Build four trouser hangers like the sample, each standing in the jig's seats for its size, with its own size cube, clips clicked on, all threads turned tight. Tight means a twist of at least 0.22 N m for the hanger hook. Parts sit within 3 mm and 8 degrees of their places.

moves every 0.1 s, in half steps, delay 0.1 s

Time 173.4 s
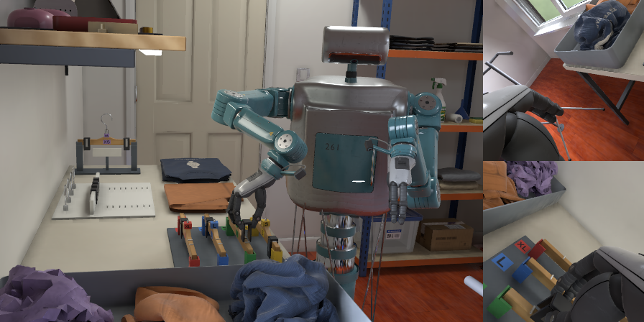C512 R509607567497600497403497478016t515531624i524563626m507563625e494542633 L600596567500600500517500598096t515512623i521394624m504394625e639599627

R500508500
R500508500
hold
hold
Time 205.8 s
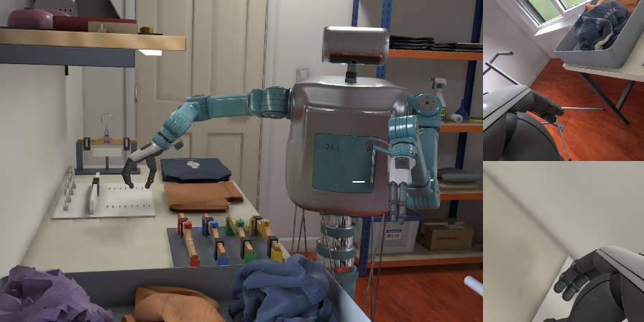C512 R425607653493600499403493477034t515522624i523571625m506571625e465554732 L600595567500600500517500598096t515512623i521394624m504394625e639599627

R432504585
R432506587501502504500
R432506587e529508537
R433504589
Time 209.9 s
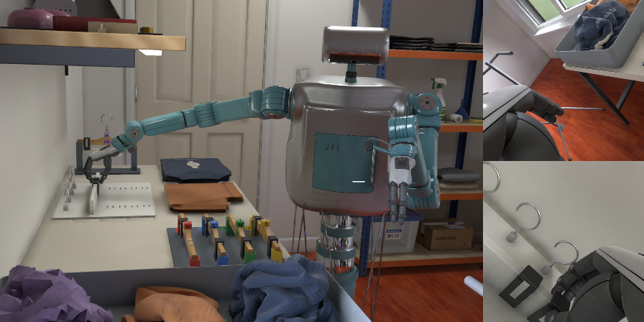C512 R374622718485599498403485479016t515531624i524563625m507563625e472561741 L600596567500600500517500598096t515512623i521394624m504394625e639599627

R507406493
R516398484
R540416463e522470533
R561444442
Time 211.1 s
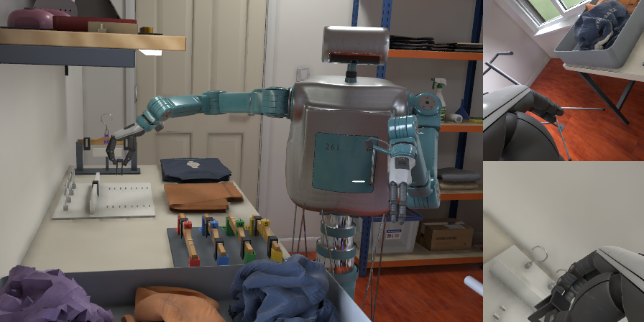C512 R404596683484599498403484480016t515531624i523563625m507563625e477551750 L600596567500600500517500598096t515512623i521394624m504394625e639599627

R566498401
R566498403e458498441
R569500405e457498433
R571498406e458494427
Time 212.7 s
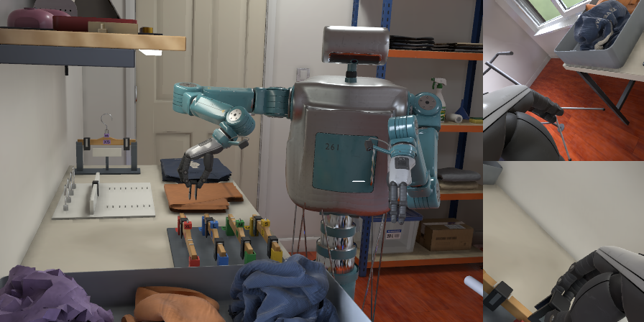C512 R473595616485599497403484479016t515531624i523563625m507563625e459541678 L600596567500600500517500598096t515512623i521394624m504394625e639599627

R609512468e557464390
R602526477e564464399
R571544485e557474424
R535554490e538494453
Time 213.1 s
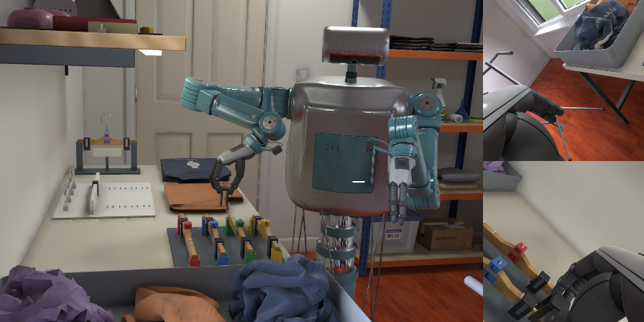C512 R496598609485599497403485479016t515531624i523563625m507563625e470535655 L600596567500600500517500598096t515512623i521394624m504394625e639599627

R511540495e516504480
hold
R500500500500500500500
Rt500510497i500496499m499496499
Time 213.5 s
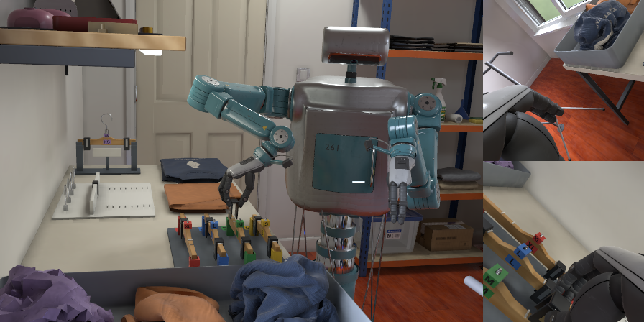C512 R501606608485599497403485479016t515531624i523563625m507563625e475534649 L600596567500600500517500598096t515512623i521394624m504394625e639599627

R500500500
R500502500499500496500
R498502500499498492500
R498504502499498492500
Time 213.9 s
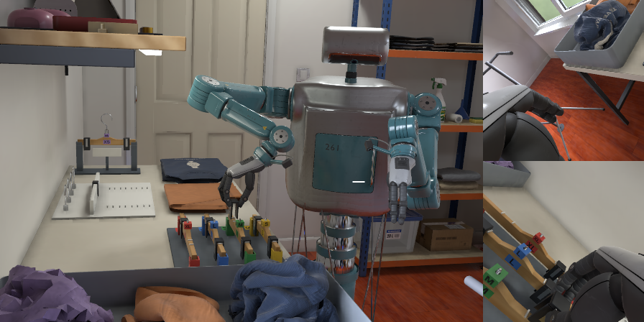C512 R501606608486599497403485480016t515532624i524563625m506563625e475534649 L600596567500600500517500598096t515512623i521394624m504394625e639599627

R498506502
R500510500
R500510500
R500508500
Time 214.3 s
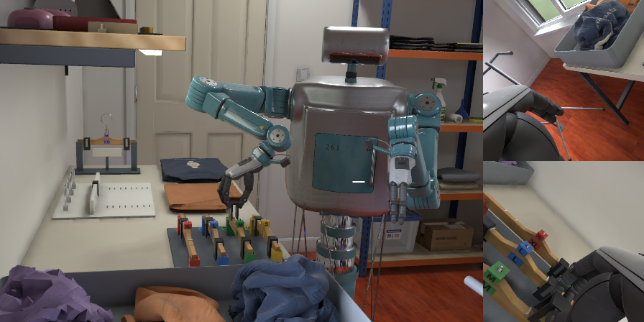C512 R500607608489599497403489479016t515532624i524563625m506563625e474535651 L600596567500600500517500598096t515512623i521394624m504394625e639599627

R500508500
R500508500
hold
hold
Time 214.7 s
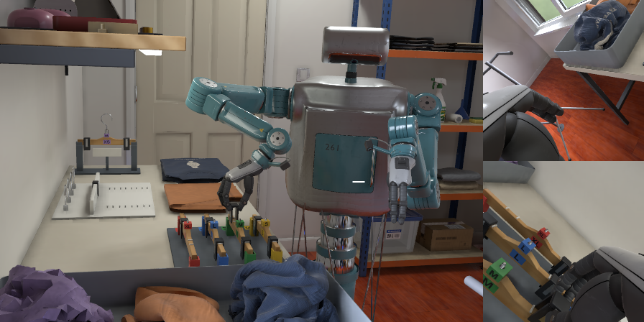C512 R500609608489599497403489479016t515532624i524563625m506563625e474536650 L600596567500600500517500598096t515512623i521394624m504394625e639599627

hold
R500520500t502519493i499491497m500491496
R500538498t504531486i498485494m500485493
R500546498502502502500t505536483i497482493m499482492
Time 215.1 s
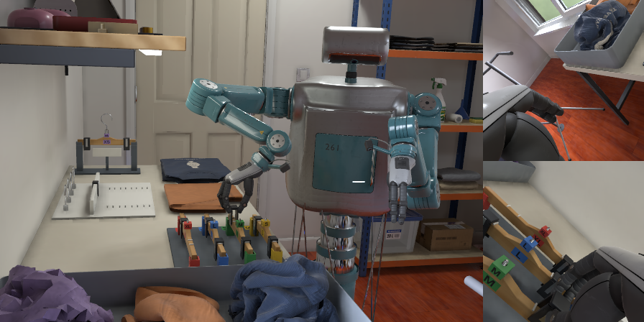C512 R500611608489599497403489479015t515532624i524563625m506563625e474537650 L600596567500600500517500598096t515512623i521394624m504394625e639599627

R500540498t505536483i497481493
R498534500
R498526500t505536482e507510493
R498522502e507504493
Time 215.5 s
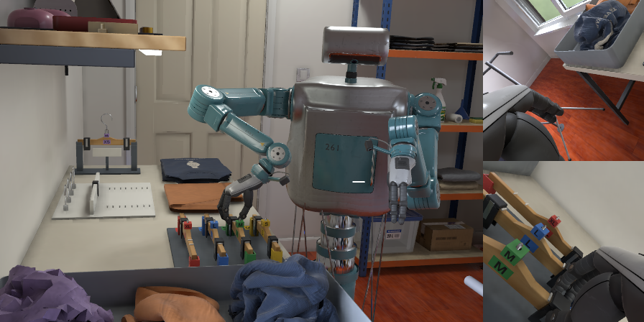C512 R500618608488599497403488480014t515532624i525562625m505562625e476542648 L600595567500600500517500598096t515512623i521394624m504394625e639599627

R498530500e503512496
R498532500e503516496
R496532501
hold
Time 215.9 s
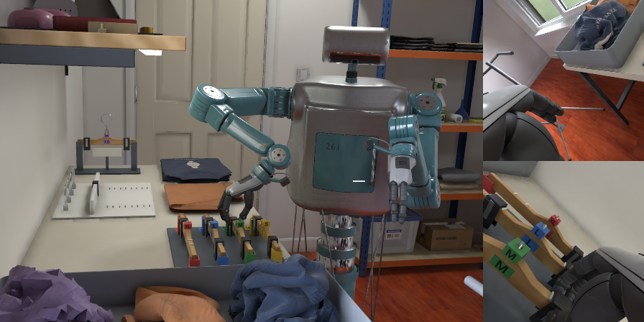C512 R501619608488599496403487480014t514533623i525562625m505562625e476542647 L601595567500600500517500598096t515512623i521394624m504394625e639599627

hold
R496514501t504529488i497485495m500485494
R496498501t503520493i498490497m500490496
R498496500t501507498i499497499m500496499
Rt500500499i500501500m500501500
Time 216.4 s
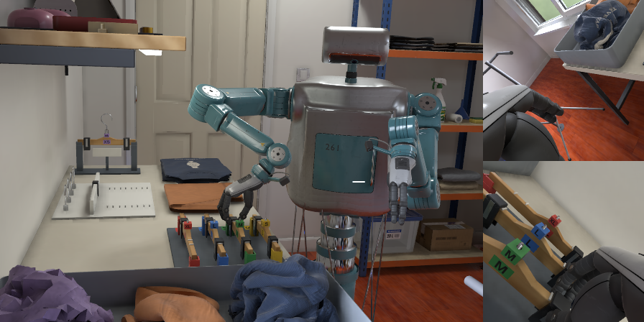C512 R501619608488599498403488480015t514532624i524562625m505562625e476541647 L600596567500600500517500598096t515512623i521394624m504394625e639600627

Rt500500499
Rt500500499i500502500m500502500
Rt500499500i500502500m500502500
Rt500495500i500506500m500506500
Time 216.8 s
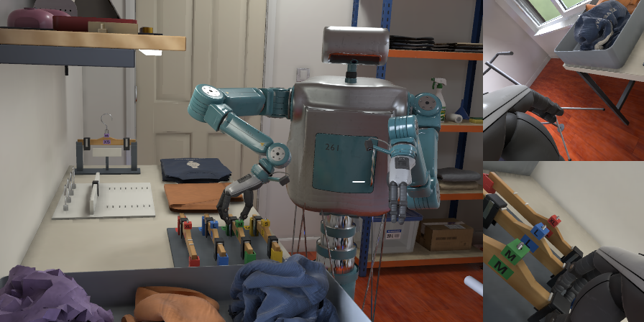C512 R500618608488599498403488480019t514530623i524564625m505564625e476541647 L600595567500600500517500598096t515512623i521394624m504394625e639599627

Rt500492501i500507500m500507500
Rt501493501m501505500
Rt501496501
R500496500t501499500m501501500
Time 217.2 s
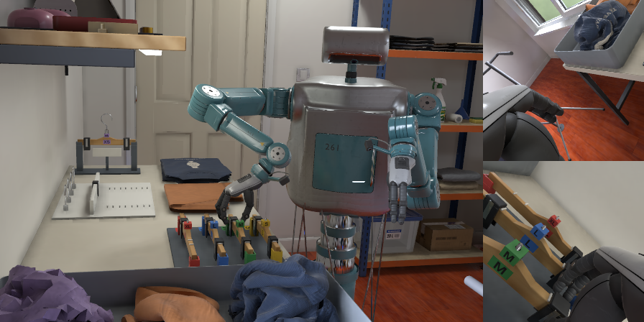C512 R500618608488599498403488480033t515523624i524571625m506571625e476541647 L600596567500600500517500598096t515512623i521394624m504394625e639599627

R498470500
R490444501
R462434505e469464542
R431442509e458466564
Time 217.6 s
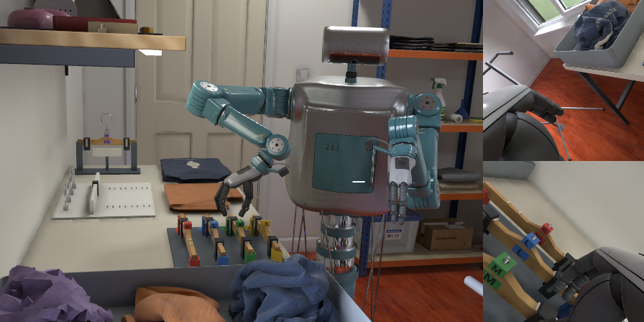C512 R499611608488599498403488479034t515522624i524571625m506571625e474539649 L600596567500600500517500598096t515512623i521394624m504394625e639599627

R407466514502500498500e448480583
R396488521501500496500
R393500528
R393504534500500498500
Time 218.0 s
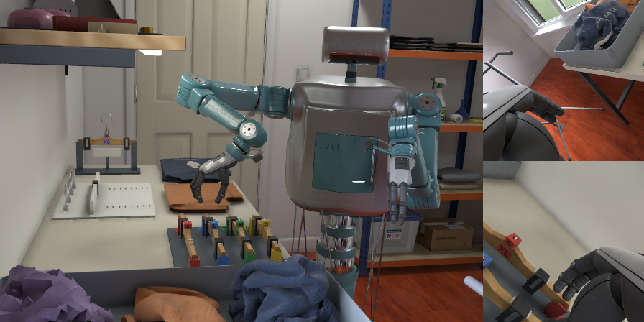C512 R479605611490600498403490479034t515522624i524571625m506571625e464534666 L600596567500600500517500598096t515512623i521394624m504394625e639599627

R396506537500500498500
R399506543
R401504549
R402504553500500498500
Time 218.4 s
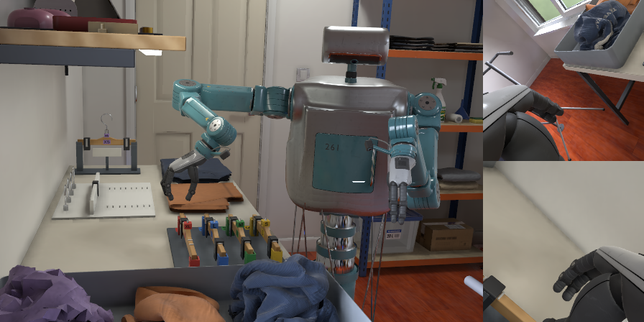C512 R461605618492600499403492479034t515522624i524571625m506571625e457540687 L600596567500600500517500598096t515512623i521394624m504394625e639599627

R405504558
R407504562
R412506566500500500500
R414506569
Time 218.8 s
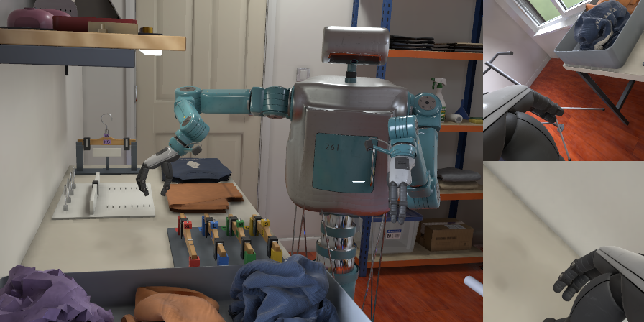C512 R438606632493600499402493479034t515522624i524571625m506571625e457547708 L600596567500600500517500598096t515512623i521394624m504394625e639599627

R419504573500500498500
R421504575e525530569
R423504578500500498500e526528561
R425506580e527524557
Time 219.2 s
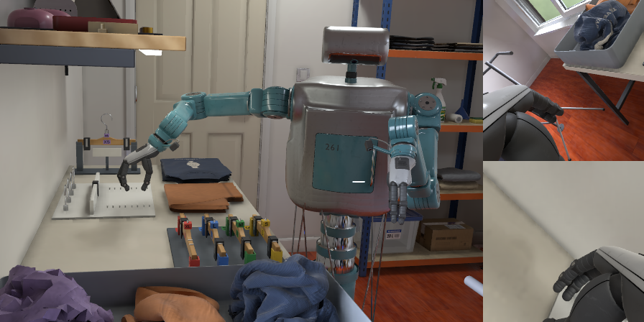C512 R423607645495600499402494479034t515522624i524571625m506571625e462552724 L600596567500600500517500598096t515512623i521394624m504394625e639599627

R428504584
R430504585500500498500
R430506587502500498500
R432506587e518506528
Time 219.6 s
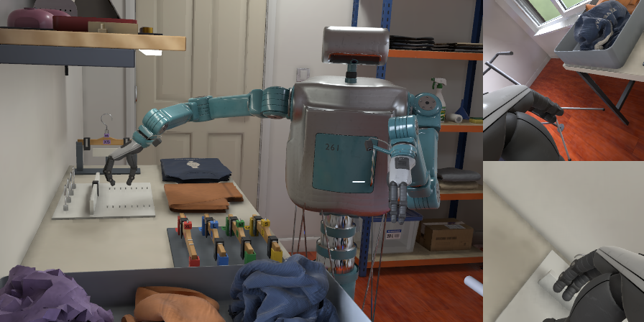C512 R406608665496600499402496479034t515522624i524571625m506571625e467556735 L600596567500600500517500598096t515512623i521394624m504394625e639599627

R432506587500500498500e515506522
R432506587500500498500e510504515
R435506589e505506507
R435506589502500498500
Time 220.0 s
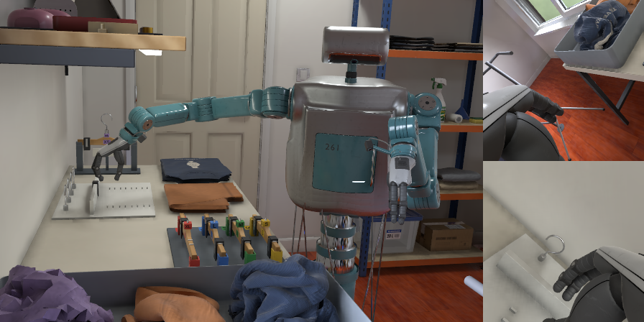C512 R392610684498600499402498479034t515522624i524571625m506571625e470557739 L600596567500600500517500598096t515512623i521394624m504394625e639599627

R437508589
R440514586502500498500
R448522567
R461526545
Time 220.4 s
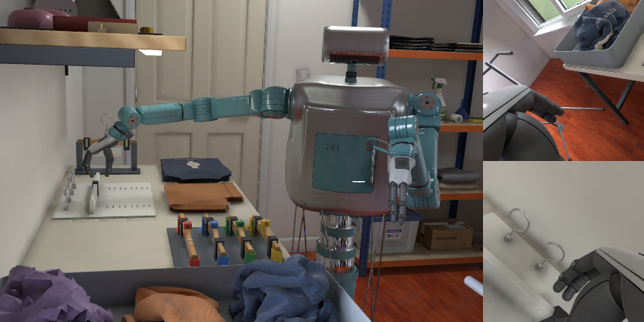C512 R380612702501600499402500479034t515522624i524571625m506571625e469557738 L600596567500600500517500598096t515512623i521394624m504394625e639599627

R478518521
hold
R498500500
R500500500
hold
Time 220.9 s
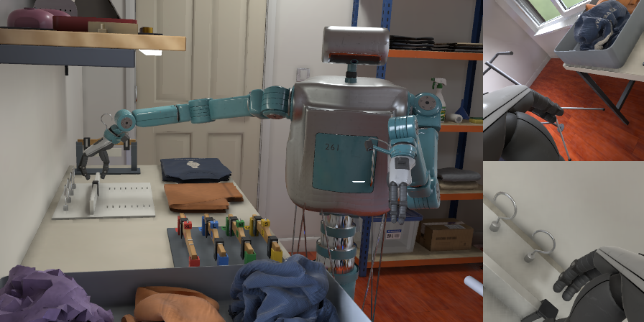C512 R376615706500600500402500479034t515522624i524571625m506571625e467558734 L600596567500600500517500598096t515512623i521394624m504394625e639599627

R500510502
R500524502
R500534500
R500532500
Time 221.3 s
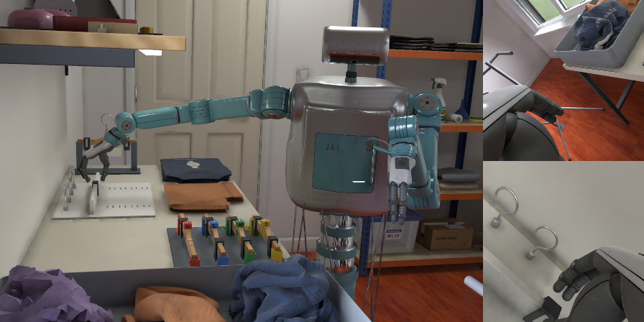C512 R376618706500600500402500479034t515522624i524571625m506571625e467558734 L600596567500600500517500598096t515512623i521394624m504394625e639599627

R500522500
R500510500
hold
hold
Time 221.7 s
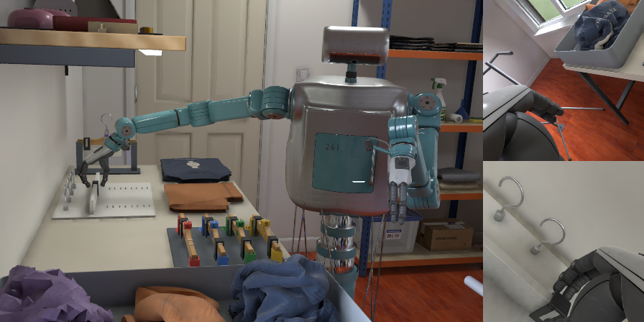C512 R376622706500600500402500479034t515522624i524571625m506571625e467560733 L600596567500600500517500598096t515512623i521394624m504394625e639599627

Rt500505500i499495500m500495500
hold
Ri500495500m500495500
Rt500504500i500495500m500495500
Rt500503500i500495500m500495500
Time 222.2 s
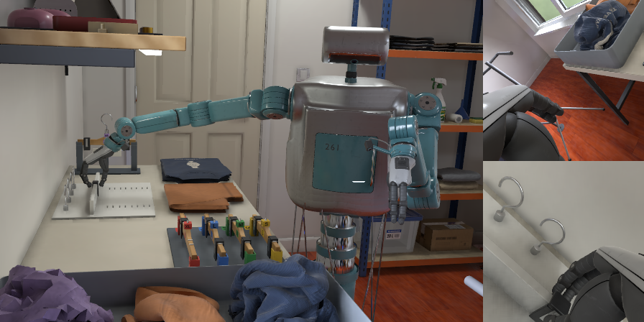C512 R376622706500600500402500479024t515527624i524566625m506566625e467560733 L600596567500600500517500598096t515512623i521394624m504394625e639599627

Rt500503500i500495500m500495500
Rt500504500i500494500m500495500
Rt500501500i500499500m500499500
Rt500504499i499497499m500498499
Rt501509498i499496498m500496498
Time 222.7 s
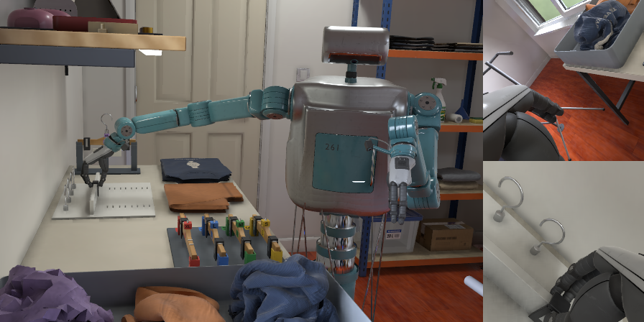C512 R376622706500600500402500479018t515529625i524562626m506562626e467560733 L600596567500600500517500598096t515512623i521394624m504394625e639599627

R500484500t501510497i499495498m500495497
R500452500t501511497i499493498m500494497
R502420498
R503400492e502474514
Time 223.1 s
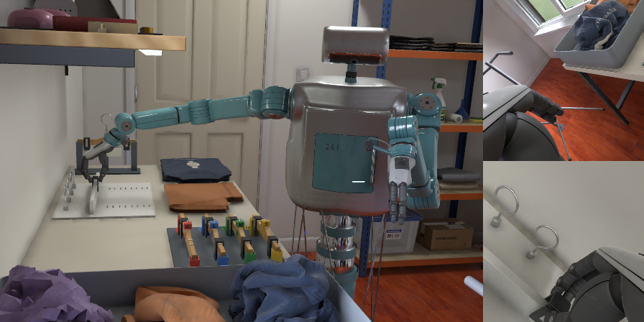C512 R376618706500600500402500479016t516530624i524562625m507562625e467558734 L600596567500600500517500598096t515512623i521394624m504394625e639599627

R506400469e499476504
R511416440
R519444413
R525474398
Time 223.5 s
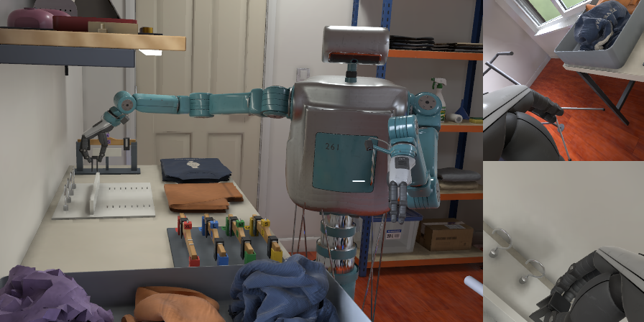C512 R378597698500600500402500479016t516530624i524561625m507561625e467553735 L600595567500600500517500598096t515512623i521394624m504394625e639599627

R530492389
R532498389
R534500389500500500500
R536500389e482492454
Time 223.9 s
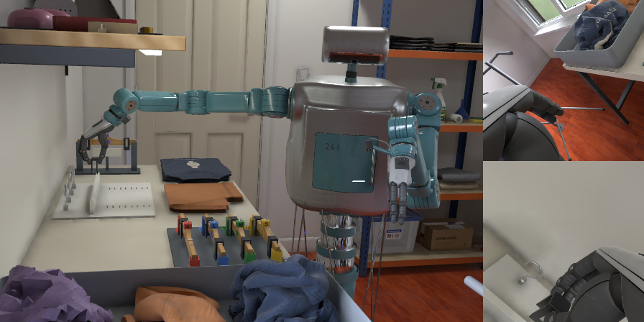C512 R384595675500600500402500479016t516530624i524561625m507561625e463549729 L600596567500600500517500598096t515512623i521394624m504394625e639599627

R541500390e484492450
R543500392e485492443
R545498394
R549500397
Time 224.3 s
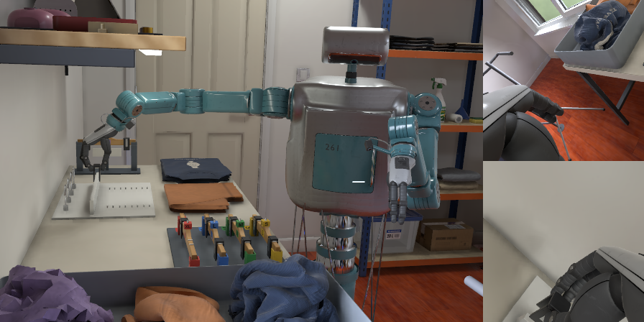C512 R392595652500600500402500479016t516530624i524561625m507561625e459547719 L600595567500600500517500598096t515512623i521394624m504394625e639599627

R553502396500500502500
R556500398
R558500400
R562498403
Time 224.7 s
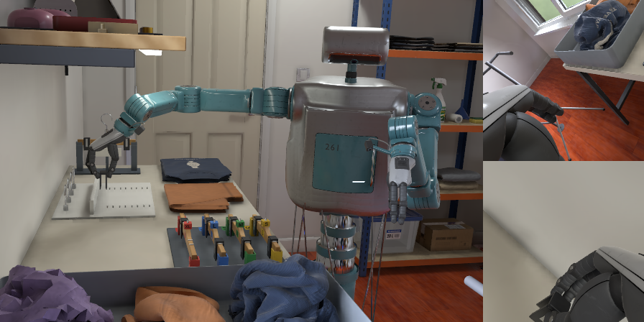C512 R403595631499600500402499480016t516530624i524561625m507561625e457544705 L600596567500600500517500598096t515512623i521394624m504394625e639599627

R565500405
R569500407
R571500410
R574500412e514484422
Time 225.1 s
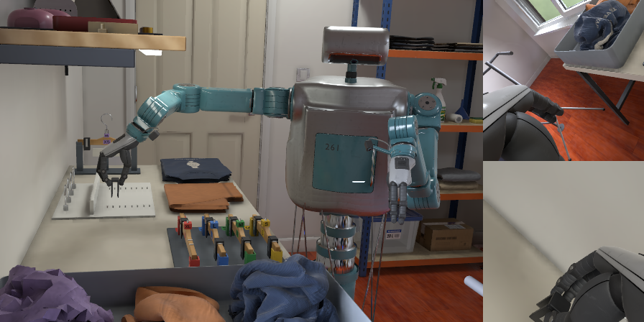C512 R417595611499600500402499479016t516530624i524561625m507561625e457542690 L600596567500600500517500598096t515512623i521394624m504394625e639599627

R578498414
R580498415
R582500419
R585500423
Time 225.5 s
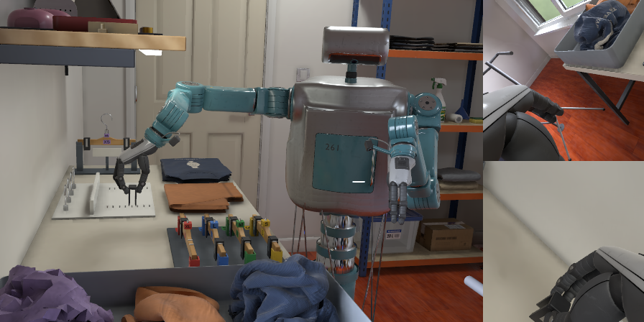C512 R433595593499600500402499479016t516530624i524561625m507561625e461540673 L600596567500600500517500598096t515512623i521394624m504394625e639599627

R587500424500500502500
R589500426e547492422
R592500428
R592498430498500500500
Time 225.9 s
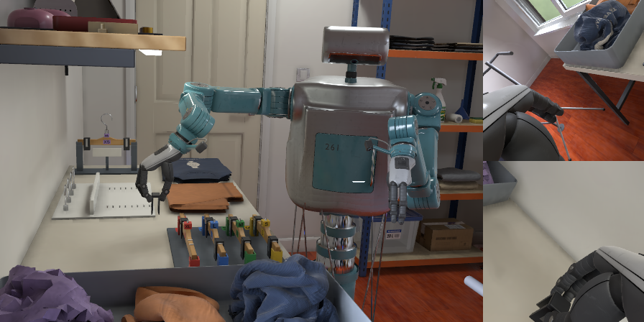C512 R452595577498600500402498479016t516530624i524561625m507561625e469539657 L600596567500600500517500598096t515512623i521394624m504394625e639599627

R590510434
R589522438
R575540452i499494498m499495499
R547554470e542524462
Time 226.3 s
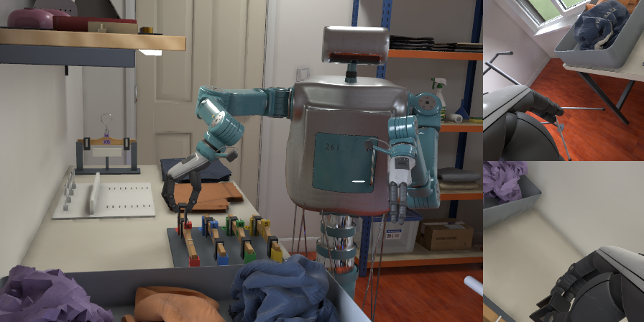C512 R470598563498600500402498479016t516530624i524561625m507561625e481540642 L600596567500600500517500598096t515512623i521394624m504394625e639599627

R518548486
R503526496
hold
hold
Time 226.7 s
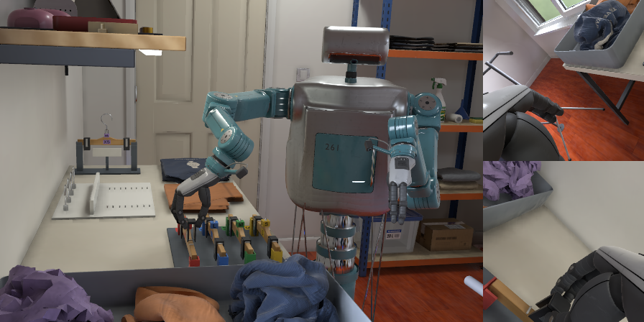C512 R474606561498600500402498480016t516530624i524561625m506561626e487545637 L600596567500600500517500598096t515512623i521394624m504394625e639599627

R500500500
hold
R500500500500500502500
R500502500500498502500
R500504500
R500508500
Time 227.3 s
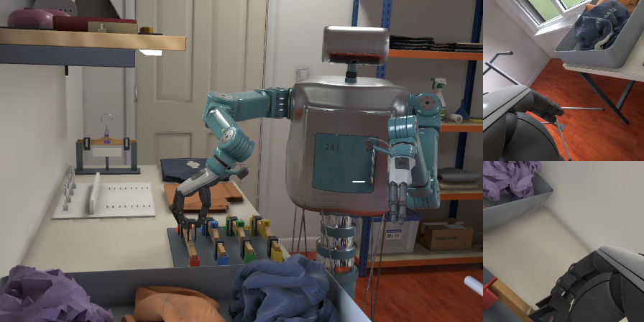C512 R474606560497600500402497479016t516530624i524561625m506561626e487545637 L600596567500600500517500598096t515512623i521394624m504394625e639599627

R500510500
R500510500
R500508500
R500508500
